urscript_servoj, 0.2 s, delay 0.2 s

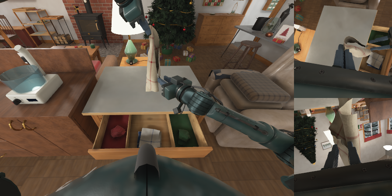R joints 42 44 -57 127 1 -49 57, 520 -73 1029, 88 44 -19, -45 89 -1, 24. L joints 122 20 -103 73 -63 58 -37, 590 -4 1209, 42 -49 -76, -90 -14 -41, 2. Torso joints 389. Base. Head 0 45. Camera 111 0 1319, 71 0 -71, 0 -100 0
servoj([0.7321, 0.7615, -0.9884, 2.2123, 0.0169, -0.8637, 1.0031]) # right
rq_move(200) # right
servoj([2.1312, 0.3549, -1.7950, 1.2823, -1.1000, 1.0039, -0.6393]) # left
rq_move(251) # left
set_torso([0.389])
set_base([0.000, 0.000, 0.0000])
set_head([-0.0007, 0.7865])

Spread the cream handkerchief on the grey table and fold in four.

servoj([0.7585, 0.7102, -0.9949, 2.1295, 0.0230, -0.8366, 0.9848]) # right
servoj([2.1309, 0.3548, -1.7944, 1.2815, -1.0989, 1.0048, -0.6404]) # left
rq_move(255) # left
set_base([0.000, 0.000, -0.0001])
